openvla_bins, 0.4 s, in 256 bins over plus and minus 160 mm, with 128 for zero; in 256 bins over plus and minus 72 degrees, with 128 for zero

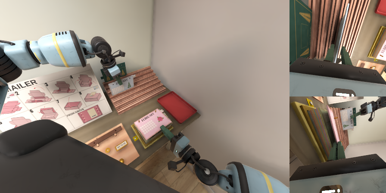R 89 156 469, -57 -51 64, -8 -75 -66, 3. L -152 -89 577, 15 57 81, 55 63 -55, 22. Base. Head 22 47. Camera 515, 0 -68 -73

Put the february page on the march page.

128 128 128 128 128 128 41 128 128 128 128 128 128 0 128 128 128 128 128
